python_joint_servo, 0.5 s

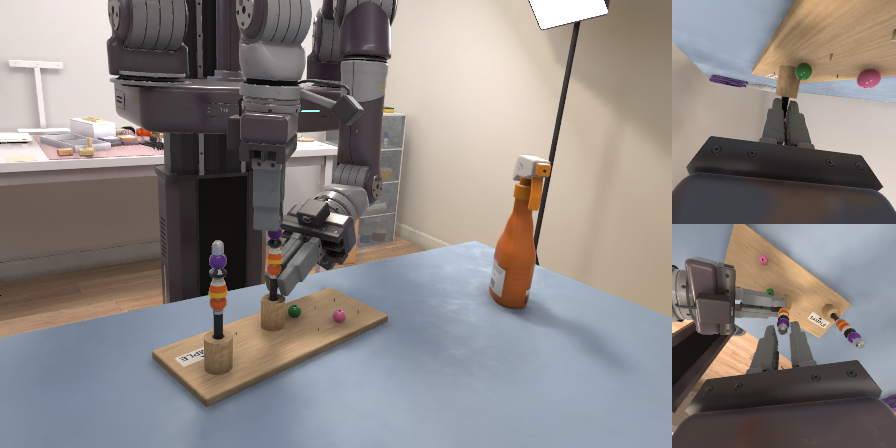R joints -4 35 13 103 1 29 130, 453 -163 155, -1 1 -100, 80 -60 -1, 21. L joints -27 52 49 74 -36 -63 4, 452 -145 68, 43 -81 -40, 88 47 -1, 9. Torso joints 788. Base. Camera 971 -428 330, -78 55 -30, 56 83 6
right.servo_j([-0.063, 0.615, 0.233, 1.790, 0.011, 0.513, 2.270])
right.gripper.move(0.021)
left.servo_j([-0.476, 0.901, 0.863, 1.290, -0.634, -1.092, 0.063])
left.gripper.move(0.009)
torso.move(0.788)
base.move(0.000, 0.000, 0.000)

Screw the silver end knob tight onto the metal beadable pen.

right.servo_j([-0.079, 0.623, 0.228, 1.777, -0.002, 0.520, 2.277])
right.gripper.move(0.018)
left.servo_j([-0.475, 0.902, 0.864, 1.290, -0.634, -1.094, 0.062])
left.gripper.move(0.000)
